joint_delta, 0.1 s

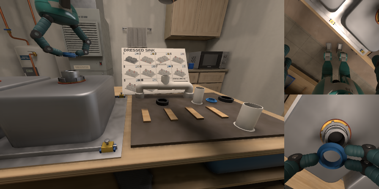R joints 106 48 -70 73 -82 100 135, 557 -140 204, 0 1 -100, -8 100 1, 36, tips 0 -27 129, 12 26 130, -12 26 130. L joints 122 46 -66 77 -68 111 -25, 468 72 349, 0 0 -100, 0 -100 0, 126, tips 0 75 145, 12 -74 147, -12 -74 147. Torso joints 466. Base. Head -46 20. Camera 172 -66 196, 65 -67 -34, -72 -70 0

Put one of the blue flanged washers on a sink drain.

R501479496478492491496485t500502499i500499499m500498499 L500500500500500500501500 B500500500
